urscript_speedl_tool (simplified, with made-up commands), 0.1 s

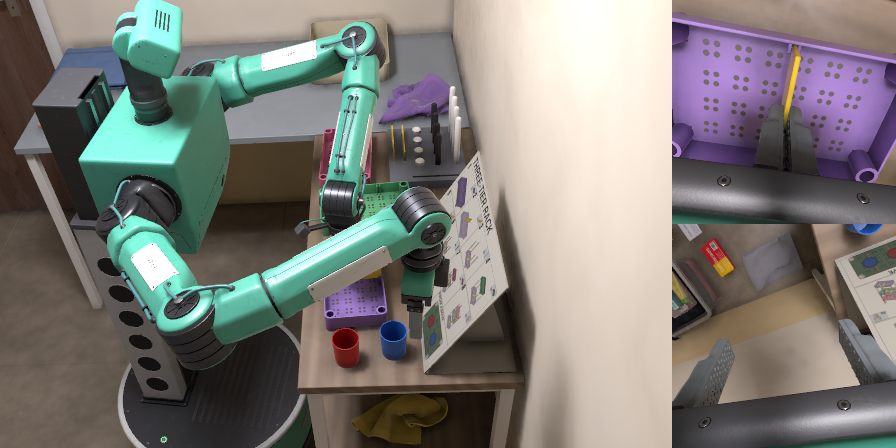R 76 930 796, -1 100 0, 21 0 98, 88. L -60 1192 1155, 0 100 0, -5 0 100, 3. Base. Camera 1269, -5 67 74, 100 7 0

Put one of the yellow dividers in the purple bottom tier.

right: speedl(in_tool([0.000, 0.000, 0.000, 0.00, 0.00, 0.00]), a=5)
right: rq_move(51)
left: speedl(in_tool([0.004, 0.001, 0.024, 0.00, 0.00, 0.00]), a=5)
left: rq_move(255)
set_base([0.000, 0.000, 0.00])
